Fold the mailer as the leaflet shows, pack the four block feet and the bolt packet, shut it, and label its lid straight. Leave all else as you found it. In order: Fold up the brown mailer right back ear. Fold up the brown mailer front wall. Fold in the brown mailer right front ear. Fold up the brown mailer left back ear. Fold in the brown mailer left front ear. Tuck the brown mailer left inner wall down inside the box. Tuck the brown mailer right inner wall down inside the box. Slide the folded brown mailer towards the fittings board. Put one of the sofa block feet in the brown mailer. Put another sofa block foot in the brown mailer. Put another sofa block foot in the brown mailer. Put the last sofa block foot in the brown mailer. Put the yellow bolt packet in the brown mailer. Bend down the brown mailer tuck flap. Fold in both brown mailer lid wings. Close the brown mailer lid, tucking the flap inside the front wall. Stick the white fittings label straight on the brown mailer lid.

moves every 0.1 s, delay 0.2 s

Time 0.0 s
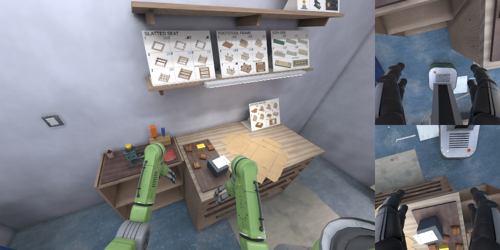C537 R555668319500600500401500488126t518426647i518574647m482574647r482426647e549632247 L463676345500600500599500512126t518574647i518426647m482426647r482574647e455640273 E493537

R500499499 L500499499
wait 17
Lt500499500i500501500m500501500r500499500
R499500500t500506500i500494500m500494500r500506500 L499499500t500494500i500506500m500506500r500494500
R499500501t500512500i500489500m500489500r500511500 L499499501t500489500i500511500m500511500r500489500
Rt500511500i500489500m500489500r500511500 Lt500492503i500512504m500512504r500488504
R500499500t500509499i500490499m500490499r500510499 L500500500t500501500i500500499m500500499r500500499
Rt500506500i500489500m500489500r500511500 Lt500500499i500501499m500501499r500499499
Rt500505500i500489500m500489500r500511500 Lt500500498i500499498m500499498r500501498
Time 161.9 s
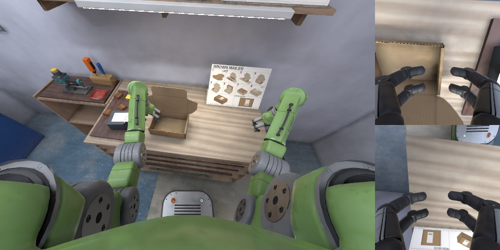C557 R609651344500600504400500500037t518474630i518526630m482526631r482474631e574611279 L443661365501600507401500511044t518530630i518470631m482470631r482530630e452615290 E500557

L508477469
L505486480
L503494491
L502499498
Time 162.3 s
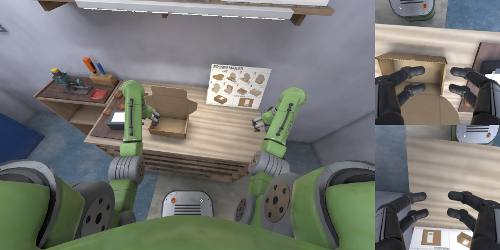C557 R609651344500600504400500500037t518474630i518526630m482526631r482474631e574611280 L446649351500600507400500508044t518530630i518470631m482470631r482530630e453612277 E500557

hold
L501502501
L501501501500499500500
hold
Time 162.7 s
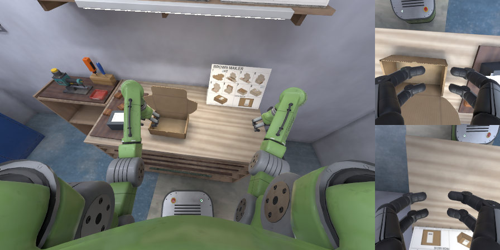C557 R609651344500600504400500500037t518474630i518526630m482526631r482474631e574611280 L446647348501600505400500508044t518530630i518470631m482470631r482530630e454611275 E500557

hold
Lt500505506i500494506m500495506r500505506
Lt500515513i500481514m500481514r500519514
Lt500530516i500466516m500466516r500534516
Lt500534510i500464509m500464509r500536509
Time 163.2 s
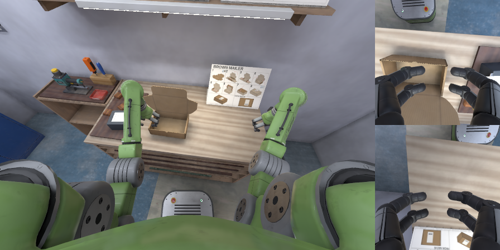C557 R609651344500600504400500500037t518474630i518526630m482526631r482474631e574611280 L446647348501600506400500508046t518531632i518469632m482469632r482531632e454611275 E500557

Lt501525503
Lt501515499i500489499m500489499r500511499
hold
Lr500501500
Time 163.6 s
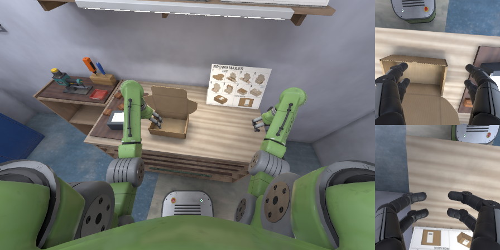C557 R609651344500600504400500500037t518474630i518526630m482526631r482474631e574611280 L446647348501600506400500508122t518568648i518429647m482429647r482571647e454611275 E500557

hold
B502505499
B504513497
B507522495
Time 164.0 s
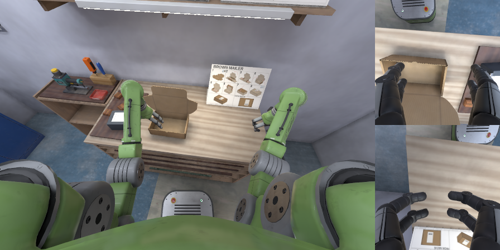C557 R609651344500600504400500500037t518474630i518526630m482526631r482474631e574611280 L446647348501600506400500508126t519575646i518426646m482426646r482574646e454611275 E500557

B511531494
B515540492
B518547489
R498500500 B521553488
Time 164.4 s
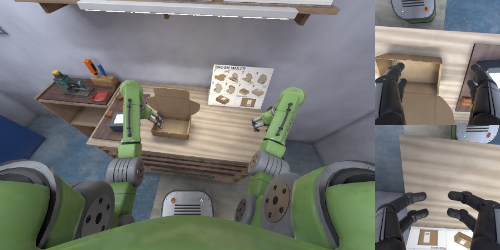C557 R607652344500600504400500500037t518474630i518526630m482526631r482474631e571611279 L445647348500600506400500508126t519575646i518426646m482426646r482574646e451611275 E500557

B522557488
B521559489
B520561490
B520562490
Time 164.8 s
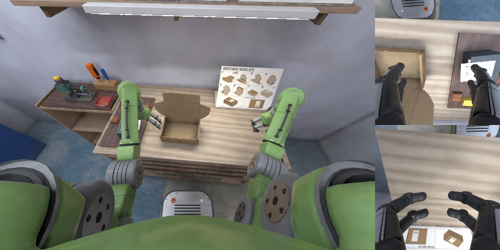C557 R604652341500600504400500499037t518474630i518526630m482526631r482474631e567611273 L442647345500600505400500508126t519575646i518426646m482426646r482574646e448611269 E500557

B520561489
B519558489
B519556489
B518551490
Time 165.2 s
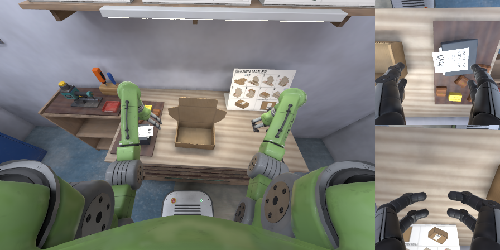C557 R605651341500600504400500500037t518474630i518526630m482526631r482474631e569611274 L443648345501600506400500508126t519575646i518426646m482426646r482574646e450611269 E500557

B515544492
B512537493
B510528494
B507519496
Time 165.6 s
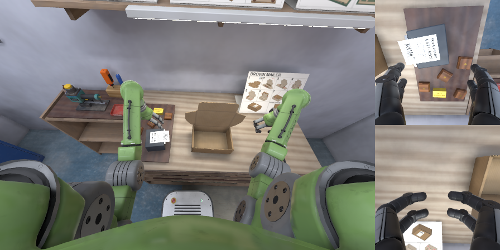C557 R614649340502600504400502499037t518474630i518527630m482526631r482474631e583610273 L451648345502600506400502508126t519575646i518426646m482426646r482574646e463609268 E500557

B504510498
hold
L498500497
hold
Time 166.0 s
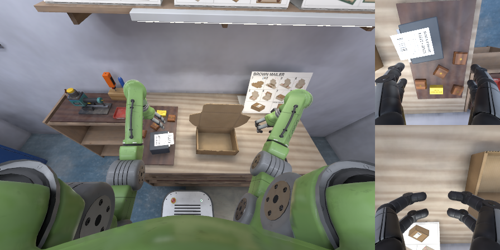C557 R613651340500600504400500500037t518474630i518526630m482526631r482474631e578610274 L450647345500600505400500508126t519575646i518426646m482426646r482574646e458609268 E500557

hold
hold
hold
hold
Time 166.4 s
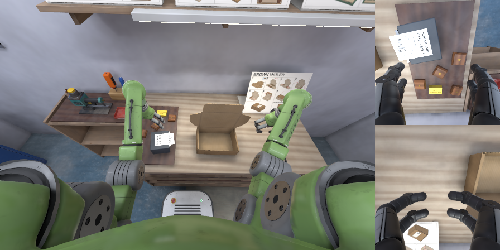C557 R613651341500600504400500500037t518474630i518526630m482526631r482474631e578610275 L450647345501600506400500508126t519575646i518426646m482426646r482574646e458610269 E500557

hold
hold
hold
R502504500 L502502498
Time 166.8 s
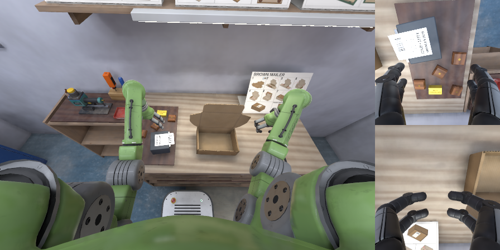C557 R612651341500600504400500500037t518474630i518526630m482526631r482474631e579610274 L450647345501600505400500508126t519575646i518426646m482426646r482574646e458610269 E500557

R502510500e491506497 L501508499e494510501
R502518500e491514497 L501516500e494518502
R501523500e491518497 L501521500e494522502
R501521501e491517497 L502520499e494521501
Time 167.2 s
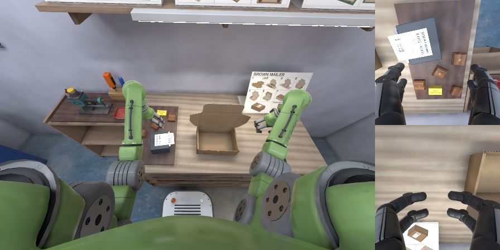C557 R612651341500600504400500500037t518474630i518526630m482526631r482474631e578611275 L450648345501600506400500508126t519575646i518426646m482426646r482574646e458610269 E500557

R502516500e491514497 L502515499e494517501
R502508500
hold
hold
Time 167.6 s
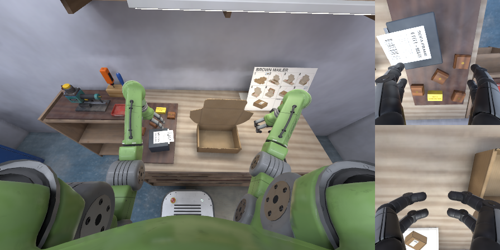C557 R612651341500600504400500500037t518474630i518526630m482526631r482474631e578611274 L450647345501600506400500508126t519575646i518426646m482426646r482574646e458610269 E500557

hold
L501501499
L502501500500502500500t500497500i500504500m500503500r500497500
L508503508500511500500t500491500i500509500m500509500r500491500
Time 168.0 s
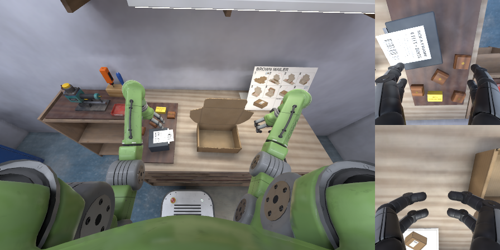C557 R612651341500600504400500500037t518474630i518526630m482526631r482474631e578611275 L450647345501600506400500508126t519575646i518426646m482426646r482574646e458610269 E500557

L514506517501520500500t500488500i500512500m500512500r500488500
L515507521501524499500t500489500i500512500m500512500r500488500
L515507521501525499500t500492500i500512500m500512500r500488500
L516507520501525499500t500494500i500505500m500505500r500495500
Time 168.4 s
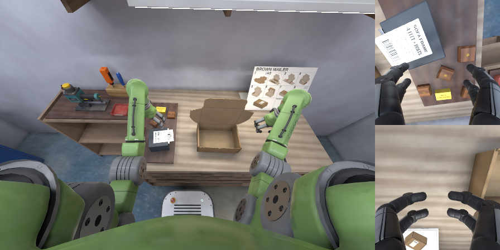C557 R612651341500600504400500500037t518474630i518526630m482526631r482474631e578611275 L453649350502600506404500528111t519564647i518437647m482437647r482563647e459611273 E500557

L516506520501525500500t500495500i500505500m500505500r500495500
L515506520502525500500t500494500i500504500m500504500r500496500
L515507520502525499500t500501501i500509501m500508501r500492501
L515507521501525499500t500502500i500502500m500502500r500498500
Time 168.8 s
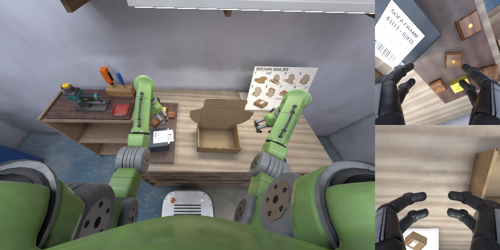C557 R612651341500600504400500500037t518474630i518526630m482526631r482474631e578611275 L459652360505600504422501562094t519555647i518445647m482445647r482555647e460612282 E500557

L516506521501525499500t500498500
L516506521502525499500t500492500i500509500m500509500r500491500
L515507520502525499500t500498500i500499500m500499500r500501500
L515507520502525499500t500500499i500497500
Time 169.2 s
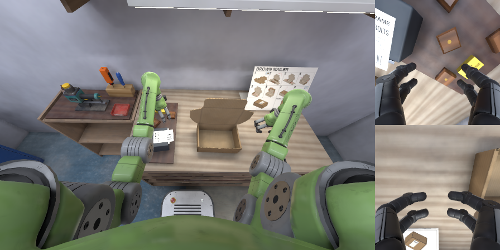C557 R612651341500600504400500500037t518474630i518526630m482526631r482474631e578611274 L466655369508600503451502587089t519554647i518449647m482449647r482551647e462611292 E500557

L515506520501524499500
L514506519501523500500
L513506517502520500500
L509504511502513499500
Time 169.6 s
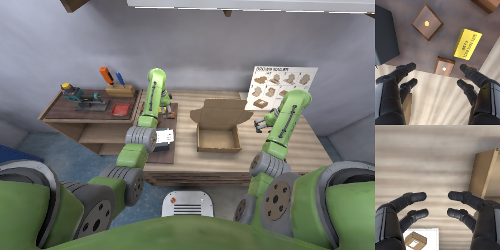C557 R612651341500600504400500500037t518474630i518526630m482526631r482474631e578611274 L472657378510600500486502599088t519552646i518449647m482449647r482551647e464609301 E500557

L505502505501507499500e492502505
L502501501501503500500
hold
hold
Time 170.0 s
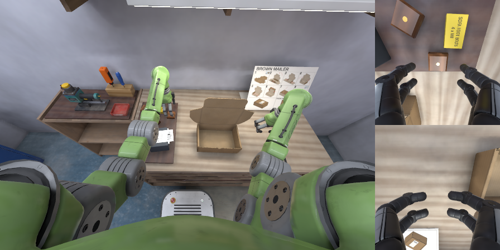C557 R612650340500600504400500500037t518474630i518526630m482526631r482474631e578610274 L475658383511599499504501600088t519552646i518448647m482448647r482552647e466605307 E500557

hold
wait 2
L501500498
L501499497
L500499497
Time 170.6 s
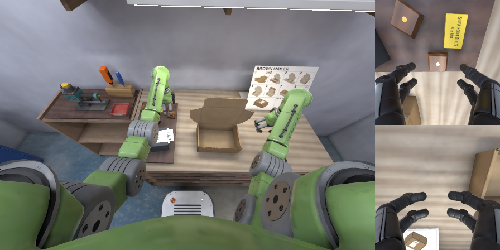C557 R612650341500600504400500500037t518474630i518526630m482526631r482474631e578610274 L475658383510599499504500600088t519552646i518448647m482448647r482552647e466606307 E500557

hold
hold
hold
L502515501t500493501i500504500m500504500r500496500
L503529502
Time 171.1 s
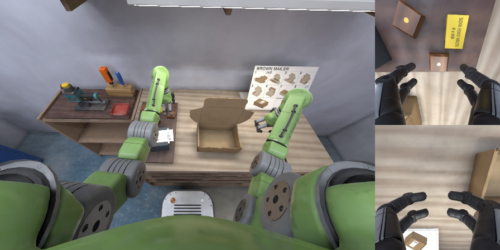C557 R612650341500600504400500500037t518474630i518526630m482526631r482474631e578610274 L475658382510599500504500600088t519552646i518448647m482448647r482552647e466606306 E500557

L502529501t500495500i500504500
L502522500i500504500m500504500r500496500
L501516499i500504500m500504500r500496500
L501512498t500499500i500504500m500504500r500496500
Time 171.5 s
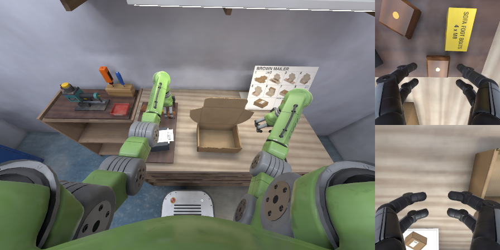C557 R612650341500600504400500500037t518474630i518526630m482526631r482474631e578610274 L475667383510599499505501600078t519546647i518451647m482451647r482548647e466609307 E500557

L501508498t500498500i500505500m500504500r500496500
L501505499t500497500i500505500m500505500r500495500
Lt500496500i500505500
Lt500495500i500505500m500505500r500495500
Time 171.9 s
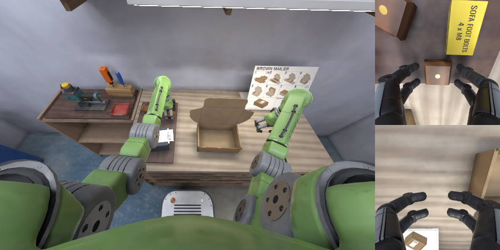C557 R612650341500600504400500500037t518474630i518526630m482526631r482474631e578610274 L475672383511599499504500600073t519545647i518456647m482456647r482544647e466610306 E500557

Lt500495500i500505500m500505500r500495500
Lt500495500i500505500m500505500r500495500
Lt500495500i500505500m500505500r500495500
Lt500495500i500505500m500505500r500495500
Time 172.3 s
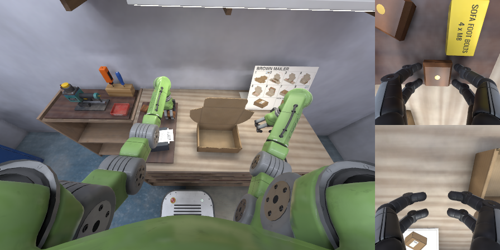C557 R612650341500600504400500500037t518474630i518526630m482526631r482474631e578610274 L475673383510599499504500600061t519539647i518462647m482461647r482539647e466610306 E500557

Lt500495500i500505500m500505500r500495500
Lt500499500i500502500m500502500r500498500
Lt500493499i500511498m500511498r500489498
Lt500487497i500520495m500520495r500480495
Lt500483496i500526493m500525493r500475493
Li500524493
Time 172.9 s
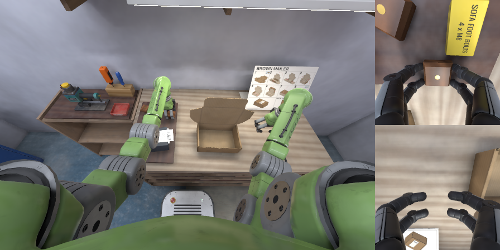C557 R612650341500600504400500500037t518474630i518526630m482526631r482474631e578610274 L475673383510599499504500600053t519535647i518466647m482466647r482534647e466610306 E500557

L501499499
L501493498
L501484498
L501469498
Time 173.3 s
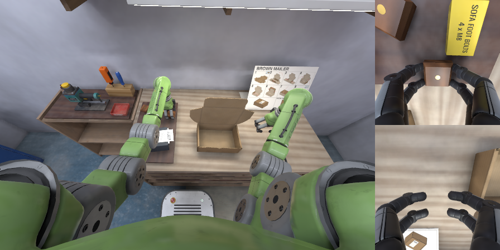C557 R612650340500600504400500500037t518474630i518526630m482526631r482474631e578610274 L475672383510599499504500600050t519534646i518467646m482467646r482533647e466610306 E500557

L502456498
L502454495500498500500
L504459489500494500500
L507477475499486500500
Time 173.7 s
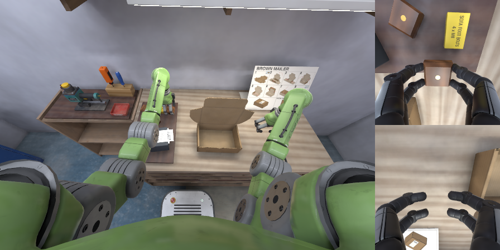C557 R612650340500600504400500500037t518474630i518526630m482526631r482474631e578610274 L475657382511599500504499600050t519534646i518467646m482467646r482533647e466607306 E500557

L510493463499478500500
L511500457499474500500
L512501456498473500500
L513502456498473500500e494511460
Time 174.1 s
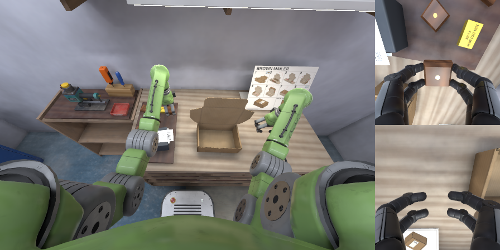C557 R612650340500600504400500500037t518474630i518526630m482526631r482474631e578610274 L478648370510599504478498598050t519534646i518467646m482467646r482533647e466607297 E500557

L512502457498473500500e493512462
Re491498497 L512502458498473500500e493507461
L515502460498473500500
L527503474499473500500
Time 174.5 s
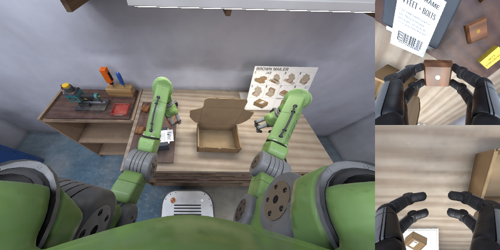C557 R612651341500600504400500500037t518474630i518526630m482526631r482474631e578610275 L482649352508599508441499581050t519534646i518467646m482467646r482533647e467614279 E500557

L539505489499473500500
L545505496499473500500
R502503501 L546506497499474500500
L545505497499474499500
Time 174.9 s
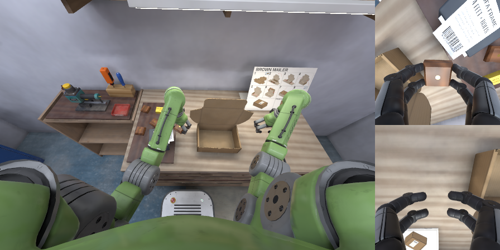C557 R612651341500600504400500500037t518474630i518526630m482526631r482474631e578611275 L495651343505599510413499550050t519534646i518467646m482467646r482533647e469614269 E500557

L545504497500474499500
L547504497501479499500
L549504499500485499500
L552504502500492500500
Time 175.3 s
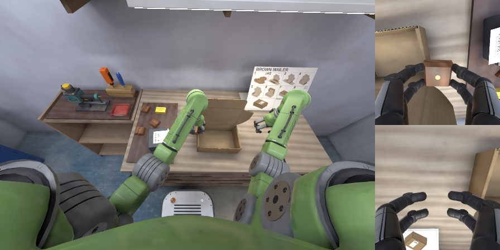C557 R612652341500600504400500500037t518474630i518526630m482526631r482474631e578611275 L515653342501599510401499513050t519534646i518467646m482467646r482533647e478610272 E500557

L554504504
L556503505501500499500e521494513
L556503505e522493513
Re492498498 L552503504e521492512
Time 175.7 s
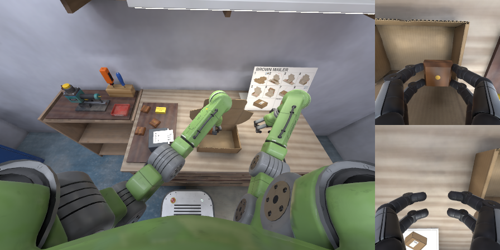C557 R612651341500600504400500500037t518474630i518526630m482526631r482474631e578611275 L537654343499599510400499502050t519534646i518467646m482467646r482533647e490605278 E500557

L546502504
L532503503
L518502503
L508502502
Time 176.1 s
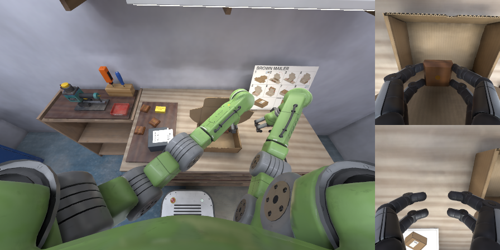C557 R612650341500600504400500500037t518474630i518526630m482526631r482474631e577610274 L557652344499599510400499502050t519534646i518467646m482467646r482533647e505597285 E500557

L503502501500500499500
hold
hold
L504516502
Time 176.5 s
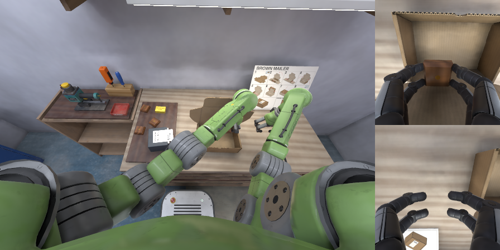C557 R612650341500600504400500500037t518474630i518526630m482526631r482474631e578610275 L560653344500599511400500502050t519534646i518467646m482467646r482533647e508595286 E500557

L504530503500499499500
L503537503
L503538502
L503534502
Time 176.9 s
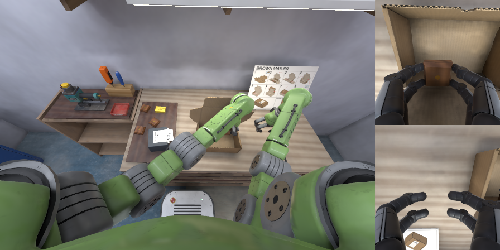C557 R612650341500600504400500500037t518474630i518526630m482526631r482474631e577610275 L560661345501599510400501501050t519534646i518467646m482467646r482533647e508598286 E500557

L503526502
L503519501
L503513501
L503507501
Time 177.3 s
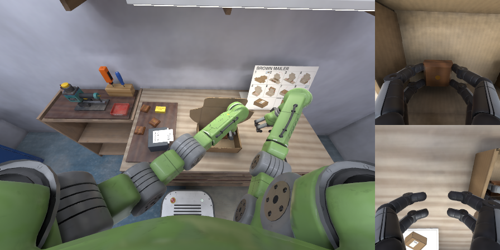C557 R612650341500600504400500500037t518474630i518526630m482526631r482474631e577610275 L560673345501599510400501501050t519534646i518467646m482467646r482533647e508602287 E500557

hold
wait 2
Lt500491499i500512498m500512498r500487498
Lt500499500i500501500m500501500r500499500
Lt500501500i500499500m500499500r500501500
